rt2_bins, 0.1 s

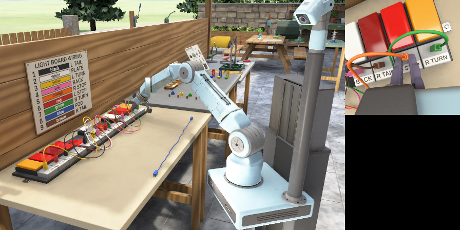R 444 -654 905, 48 -44 -76, -67 -74 1, 12. Base. Camera 631 1047 1460, -23 -91 -33, -97 24 0

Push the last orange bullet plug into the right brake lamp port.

0 128 128 124 128 128 128 255 128 128 128
